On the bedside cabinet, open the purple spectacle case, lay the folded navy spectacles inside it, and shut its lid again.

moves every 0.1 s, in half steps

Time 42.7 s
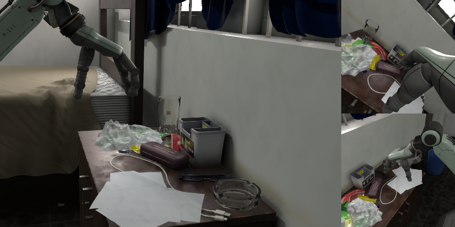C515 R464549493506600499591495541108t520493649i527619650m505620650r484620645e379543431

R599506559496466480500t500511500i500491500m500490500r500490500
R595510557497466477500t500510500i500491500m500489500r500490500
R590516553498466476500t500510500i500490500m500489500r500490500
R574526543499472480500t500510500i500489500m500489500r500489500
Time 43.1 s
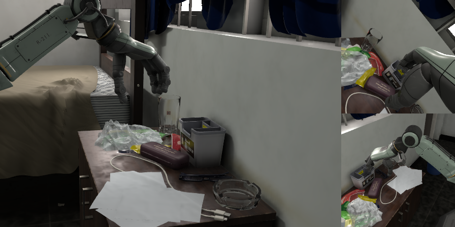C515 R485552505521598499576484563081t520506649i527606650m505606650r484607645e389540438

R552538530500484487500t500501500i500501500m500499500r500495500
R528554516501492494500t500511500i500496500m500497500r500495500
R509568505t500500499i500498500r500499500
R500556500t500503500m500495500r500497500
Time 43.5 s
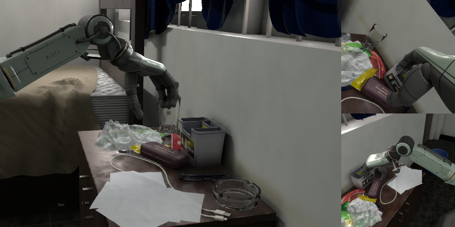C515 R490564508524597499572482567071t520512649i527602650m505602650r484602645e391540438

R499526498m500499500
Rt501516499i500493499m500497499r500498500
Rt500501500i500499500m500498500
Rt500498500i500499500
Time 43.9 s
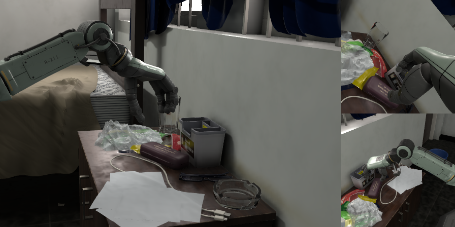C515 R490566508525597500572481567062t520518649i527599650m505599650r484600645e390540437

R500506500
R500520500e499518498
R500534500e500536500
R500542500e500544500
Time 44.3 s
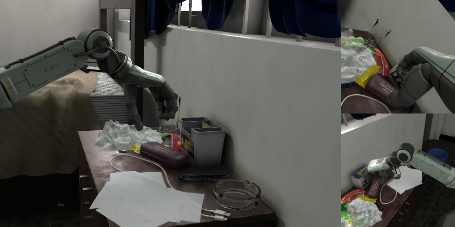C515 R490571508525597500572481567066t520514649i527599650m505599650r484600645e389544437

R501536502e500542500
R500524500e500530500
R500508500
hold
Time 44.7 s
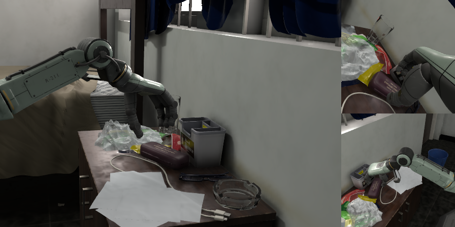C515 R490576508525597500572481567066t520514649i527599650m505599650r484600645e390550437

hold
hold
R513524507
R524546514
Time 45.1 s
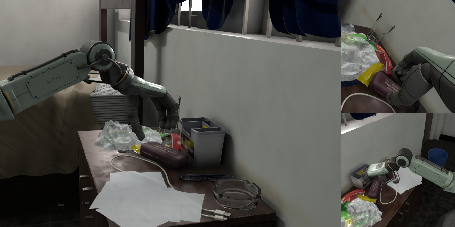C515 R492579509525597500572481567066t520514649i527599650m505599650r484600645e390550438

R520558512500500503500
R513558507502500506500
R507552502503498510500
R503544497503498513500t500501500i500498500m500498500r500498500
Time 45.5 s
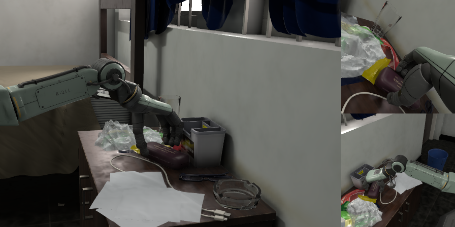C515 R494591510519598501572485567066t520514649i527599650m505599650r484599645e393549439

R500530497498498520500t500502500i500499500m500499500r500497500
R499518496493500526500t500507500i500496500m500498500r500495500
R500510497491500530500t500502500i500497500m499500500r500498500
R499510496491500528500t500501500i500498500m500499500r500496500
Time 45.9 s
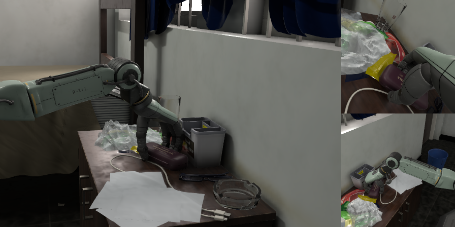C515 R494595510502600497573501568059t519519649i527596650m505597650r484596646e401545442

R499506496495500517500t501508499i500495499m500496499r500499500
Rt501516498i500490499m500494499r500498500
Rt501518497i500488499m500494499r500497500
Rt500513498i500490499r500498500
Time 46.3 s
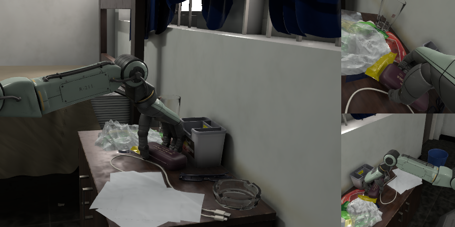C515 R494594509495600496573506568053t520523648i527595650m505594649r484595646e404544444

Rt500511499m500495500
R496506498497500503500t500515497i500488499m500494499r500497499
R496502501495500504500t500517497i500488499
Rt501518497i500487499m501494499
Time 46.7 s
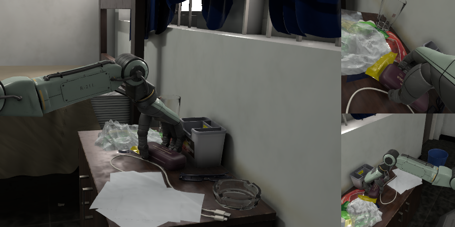C515 R493594509494600495573508568052t520522648i527594650m505593649r484594645e405544444

R497502500496500498500
R496504501490500488500
R493504503482500478500
R491506505476500473500
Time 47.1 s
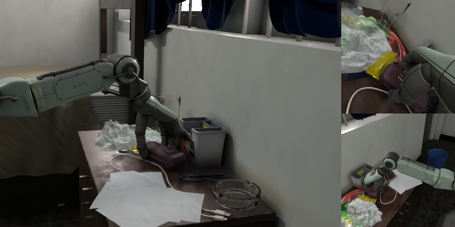C515 R493594510505599486574505567052t520522649i527594650m506593650r484594645e402545445

R491506505474500472500
R491508505477500472500
R493510503477500472500
R493510503476502471500
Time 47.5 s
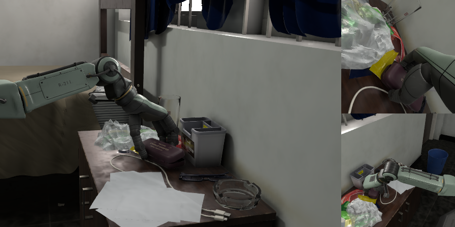C515 R492594510526592471575500566052t520522648i527594650m506593650r484592645e395546446

R493512503476502471500
R493512503474500472500i500489499r500498500
R494512502474502472500
R494512502476502471500
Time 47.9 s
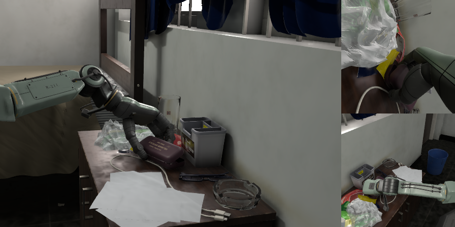C515 R492594511544578456575495565051t519523648i528594650m506592649r484591645e390547448

R494512502479502474500
R496510501485500484500t502518496i499487498m500494499r500498500
hold
R500506500
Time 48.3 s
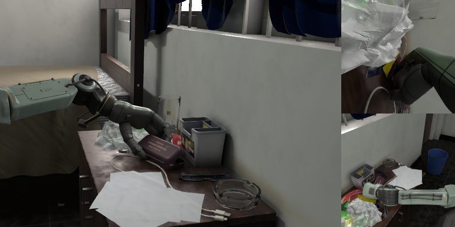C515 R491595511551570450575493566050t518523648i527594650m505590649r484589645e389547449

R500506500500500500500
hold
Rt503518497i500486498r500498500
R502504499
R503502500497502505500t503512498i500490499m500498499r500501500
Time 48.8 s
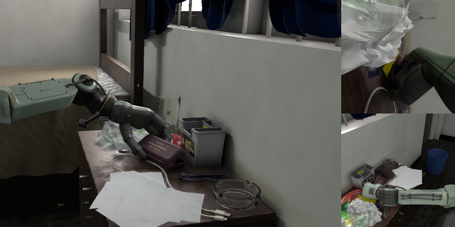C515 R491595511551570450575492566050t518523648i527594650m505590649r484588645e389547450

R504498502494502508500t502504500i500495500m500501500r500504500
R504496502492504509500t501494500i500502500m500506500r500509501
R503494500496504511500t501497501i500499500m500504501r500504501
R502492496511500514500t501494500i501502500m500505500r500505500
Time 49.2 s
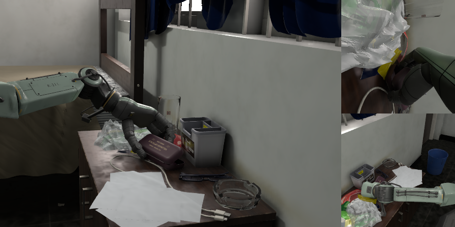C515 R492594511544572447577500564057t519519649i527595650m505594650r484595646e392545453

R501490492529498513500t500497500i501500500m500501500r500501500
R500490487537498514500t500495500i500504500m500504500r500504500
R501490486537496517500t500494500i500507500m500507500r500507500
R503486487531498526500t500493500i500508500m500508500r500508500
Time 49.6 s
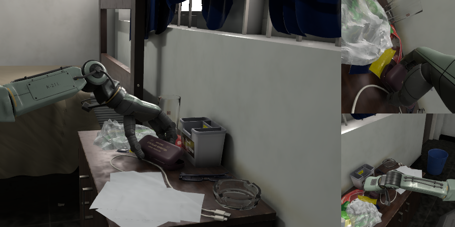C515 R491593509534588468576494565069t520512649i527600650m505600650r484601646e390548445

R504484489525500537500i500505500r500505500
R505482491518500542500
R504484492514502543500t500500501i500499500m500500501r500499500
R505484493511504545500t500501500i500499500m500499500r500499500
